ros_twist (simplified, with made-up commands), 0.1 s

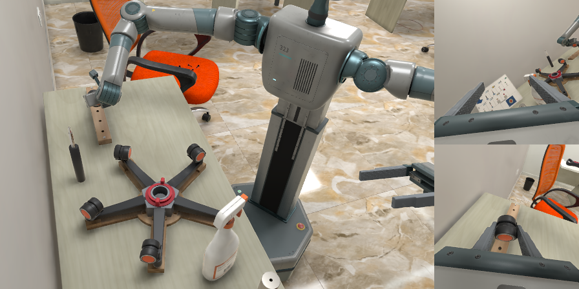R 459 -684 126, -33 -71 -62, -92 38 6, 56. L 561 404 466, 68 -73 -7, -69 -60 -42, 128. Base. Camera 1264 358 1092, -64 -35 -68, -56 82 9

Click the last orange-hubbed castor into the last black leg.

right_twist: {linear: {x: 0.039, y: 0.231, z: 0.021}, angular: {x: -0.01, y: -0.03, z: 0.74}}
right_gripper: {position: 0.046}
left_twist: {linear: {x: 0.000, y: 0.000, z: 0.000}, angular: {x: 0.00, y: 0.00, z: 0.00}}
left_gripper: {position: 0.128}
cmd_vel: {linear: {x: 0.000, y: 0.000}, angular: {z: 0.00}}
